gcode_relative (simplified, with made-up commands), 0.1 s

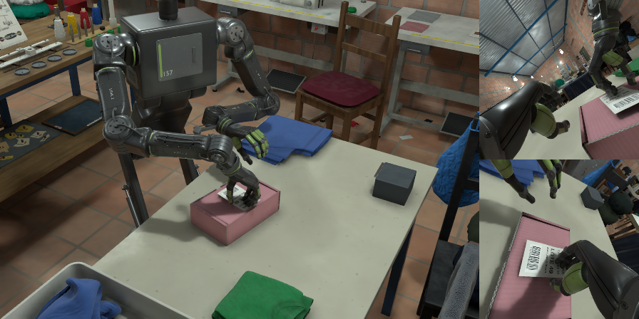R 514 -12 96, -6 -16 -98, 10 98 -17, 30, tips 15 24 125, 21 70 126, 4 68 125, -12 70 122, -27 72 109. L 397 115 141, 70 16 -70, -66 -24 -71, 39, tips 15 -20 124, 21 -74 125, 4 -74 125, -13 -75 122, -28 -77 109. Base. Camera 1605 -667 1059, -72 43 -54, 50 86 2

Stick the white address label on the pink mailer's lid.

T1 G91 G1 X0.0 Y0.0 Z0.0 A0.0 B0.0 C0.0 S34.5
T1 M100 (index) 0.0 -0.9 -0.3
T2 G91 G1 X6.0 Y21.4 Z2.1 A-0.8 B1.7 C-0.5 S40.1
